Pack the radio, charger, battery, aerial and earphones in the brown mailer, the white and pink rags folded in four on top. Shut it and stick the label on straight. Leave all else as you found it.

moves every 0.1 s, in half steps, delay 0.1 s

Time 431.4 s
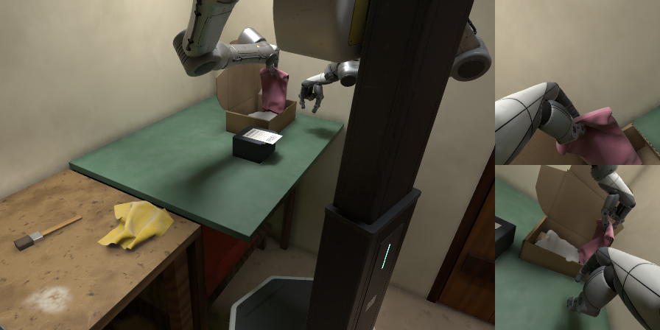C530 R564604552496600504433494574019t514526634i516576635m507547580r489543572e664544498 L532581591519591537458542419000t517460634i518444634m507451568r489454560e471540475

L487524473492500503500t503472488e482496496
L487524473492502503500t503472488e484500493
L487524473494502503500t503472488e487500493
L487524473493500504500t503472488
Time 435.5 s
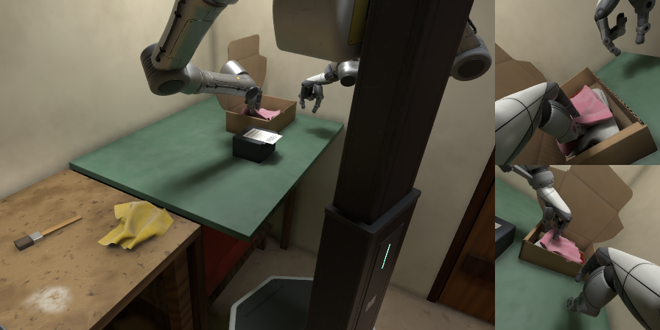C530 R564604552496600504433494574019t514526634i516576635m507547580r489543572e664544498 L513614559508598516455517413000t517460634i519444635m507451568r489454560e454547456

Lt498510500i497485501m499501508r500502507
Lt498512500i497483501m500501505r500501506
Lm500500502r500500505
Lt500503500i500496500m500500502
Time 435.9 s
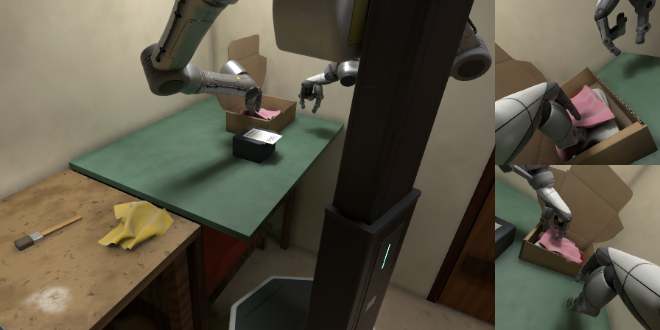C530 R564604552496600504433494574019t514526634i516576635m507547580r489543572e664544498 L513614559508598516455517413014t515471634i516428635m507453576r489456569e454547456

hold
Lm500500502
Li500501500m500500502
Lm500500502
Lm500500502
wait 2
L500492497
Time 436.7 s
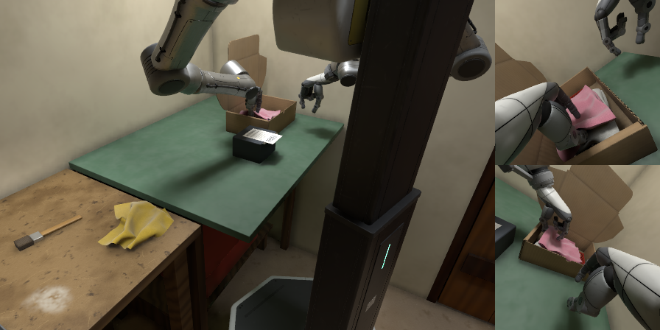C530 R564604552496600504433494574019t514526634i516576635m507547580r489543572e664544498 L513614559508598516455517413014t515470634i517428635m507453580r489456571e454547456

L500484497
L501474496
L500468494e480480509
L497464492e476476507
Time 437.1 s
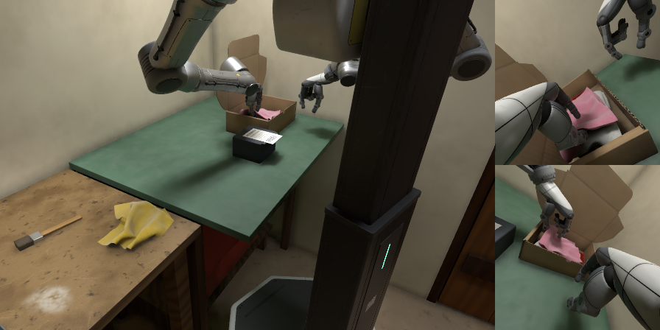C530 R564604552496600504433494574019t514526634i516576635m507547580r489543572e664544498 L513609558508598516455518413014t515470634i517428635m507453580r489456571e451545456

L494460489e477480503
L493462482497500500500e477484497
L491464477496498501500e477486495
L490470476496496501500e479486493
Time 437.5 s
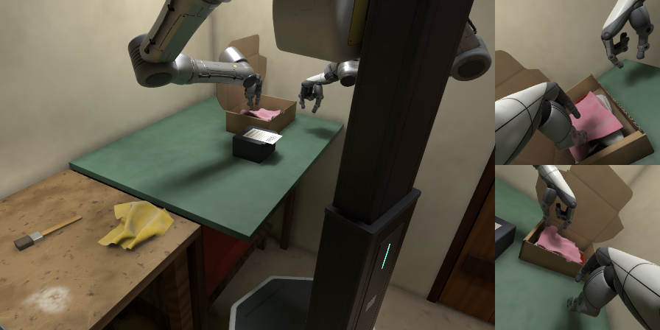C530 R564604552496600504433494574019t514526634i516576635m507547580r489543572e664544498 L512602555507599514455516412014t515470634i517428635m507453580r489456571e446542455

L491474477
L491482483499498501500
L496488487499498501500
L497494492
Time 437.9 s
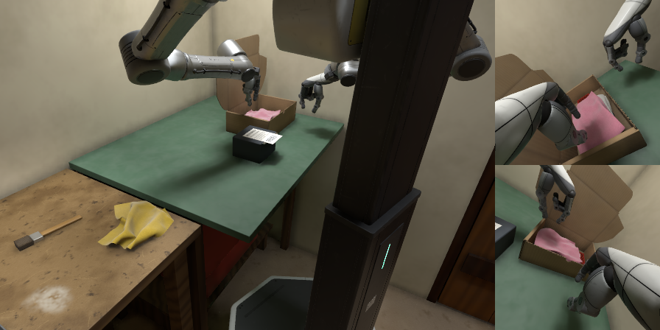C530 R564604552496600504433494574019t514526634i516576635m507547580r489543572e664544498 L510598552506599513457515411014t515470634i517428635m507453580r489456571e443540453

hold
L500498497
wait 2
L496496487501500499500t501497500i500503500
L490492476506500497500t501496500i500505500
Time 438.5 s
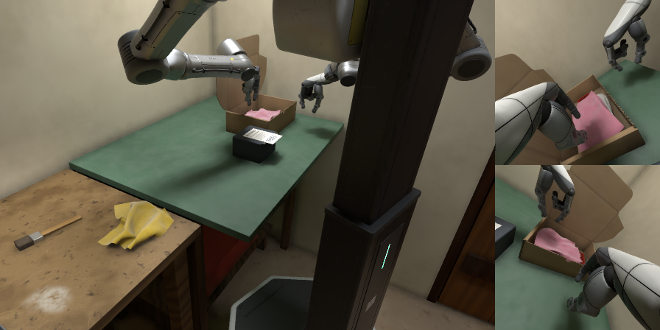C530 R564604552496600504433494574019t514526634i516576635m507547580r489543572e664544498 L510597551506599513457514411014t515470634i517428635m507453580r489456571e442540452

L484490462511500494500
L478490451516500493500t500497500i500505500
L473488442520500491500t500497500i500505500
L468488435521500490500i500505500
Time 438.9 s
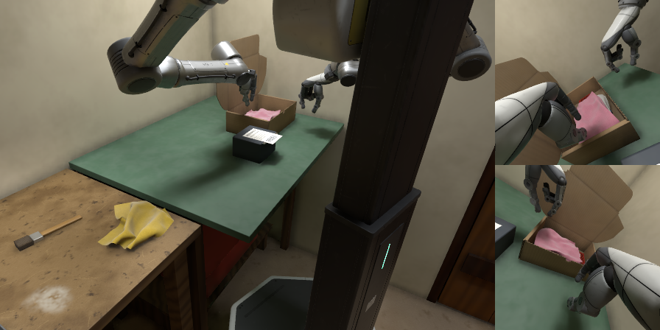C530 R564604552496600504433494574019t514526634i516576635m507547580r489543572e664544498 L507596544509598520458522412007t516466634i517433635m507453580r489456571e439544442

L466488432523500489500t501497500i501505500
L463488435523500489500t501497500i501505500
L456490442524502487500t501497500i501505500
L449492449527504487500t500497501i500505500
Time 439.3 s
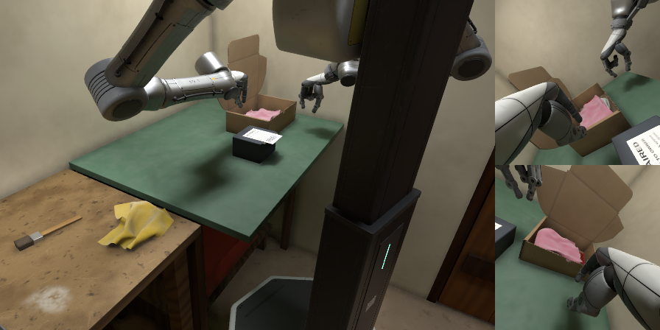C530 R564604552496600504433494574019t514526634i516576635m507547580r489543572e664544498 L499592530518591538461542418000t516462634i518440636m507453580r489456571e435551412

L443492458528504486500t500497501i500505500
L438494469525504486500t500496500
L435496486524502487500t501494500
L434496505521502490500t501496499i501503499
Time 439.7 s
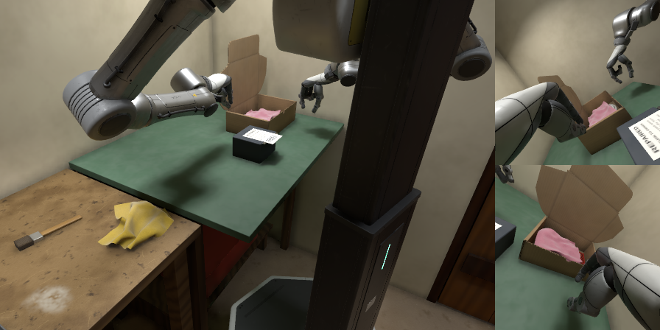C530 R564604552496600504433494574019t514526634i516576635m507547580r489543572e664544498 L488590523527581552463559428000t517460635i518445636m507453580r489456571e435550399

L435498520516502493500t501487496i502511496m500500498r500500498
L438498532513500493500t501488496i501509497m500500497r500500497
L442500539513498493500t501489497i501507498m500500497r500500497
L452498543511498494500t501489497i501506498m500500497r500500497
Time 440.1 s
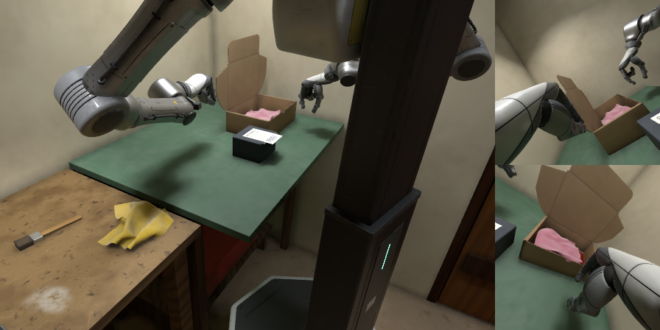C530 R564604552496600504433494574019t514526634i516576635m507547580r489543572e664544498 L473589529533571562467571437000t517458635i518447635m507453578r489456569e432548402

L481498551507500496500t501491498i501504499r500500499
L509498559t501495499i500501500m499500500
L524498555t501492497i501505498m500500502r500500501
L529498542t502484494i502513495m500500501
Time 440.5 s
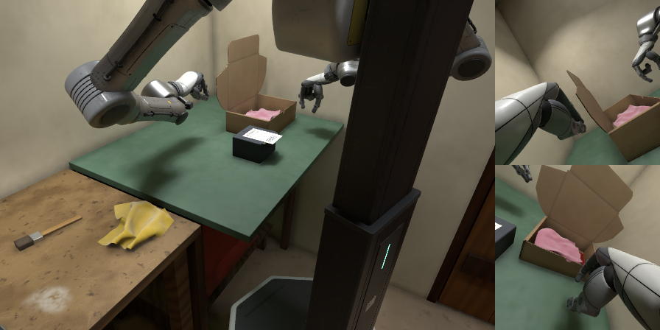C530 R564604552496600504433494574019t514526634i516576635m507547580r489543572e664544498 L470589541536567565469574441000t517457635i518445636m507453576r489456567e434549414

L524496530t503471487i505527487m500500498r500499498
L517498517t503470487i505529486m500500497r500500497
L510498507t503471487m500500497r500500497
Lt502479492i504521491m500500497r500499497
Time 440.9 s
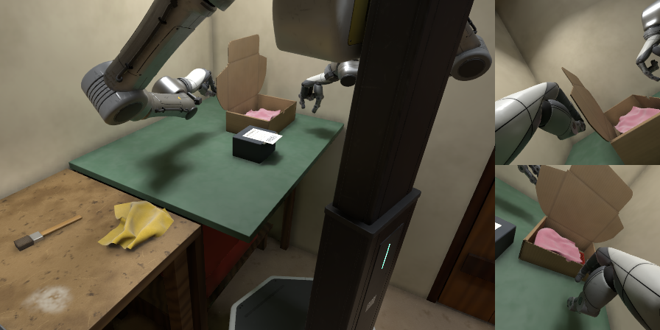C530 R564604552496600504433494574019t514526634i516576635m507547580r489543572e664544498 L475589547535567565469574440000t517456634i519446635m507453574r489456566e437551418

Lt500499500i499499500r500499499
Lm500500502r500500502
Lt500495499i500502500m500500505r500501505
L503498497501500501500t504470486i506529486m500500501r500500501
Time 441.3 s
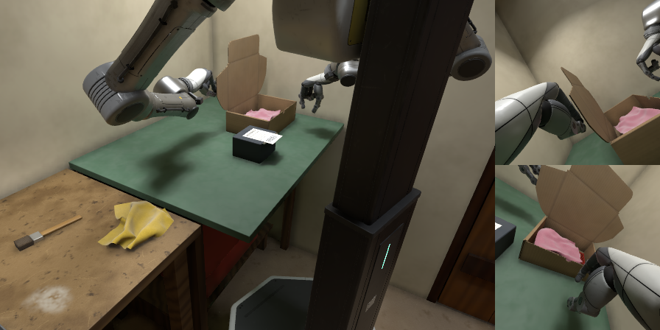C530 R564604552496600504433494574019t514526634i516576635m507547580r489543572e664544498 L475589547535567565469574440000t517457635i518444636m507453574r489455565e437551418

L506498497t504471487i506529486m500500497r500499497
L511498494t502482493i503518493m500500497r500500497
L515498490500498500500t502481492i504519492m500500497r500499497
L520498489501496501500t502482493i503518493m500499498
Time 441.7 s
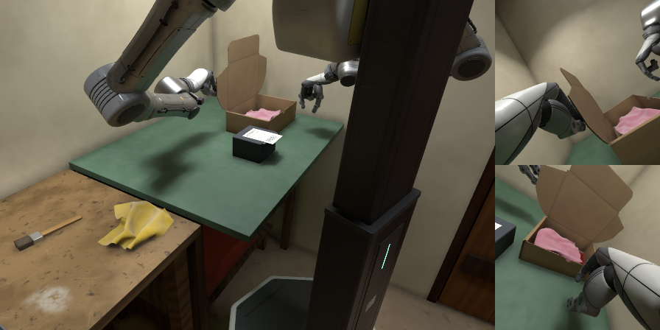C530 R564604552496600504433494574019t514526634i516576635m507547580r489543572e664544498 L476589547534567566469574441000t518455635i520445636m507453573r489455564e438552417

L524498487503494500500t501486495i501514495m500499499r500500499
L527500484501494499500t502483494i503516494r500500501
L527500484500494500500t501494498i501505498m500500501r500501501
L528500488500494500500t500499500i499500500m500501504r500501504
